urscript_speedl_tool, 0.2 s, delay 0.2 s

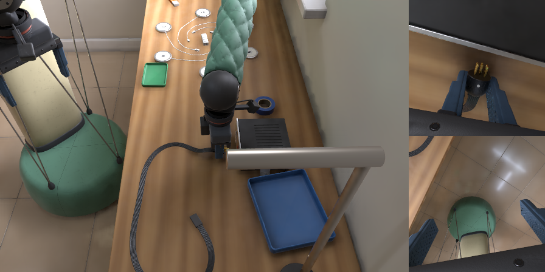R -335 507 569, 0 100 0, -69 0 -73, 110. L 38 764 606, 2 100 1, 7 1 -100, 26. Camera 792, 0 76 65, 100 0 0

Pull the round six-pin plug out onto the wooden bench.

speedl(in_tool([-0.003, -0.003, -0.001, 0.00, 0.00, 0.00]), a=5) # right
rq_move(0) # right
speedl(in_tool([-0.006, 0.008, 0.011, 0.00, 0.00, 0.00]), a=5) # left
rq_move(255) # left
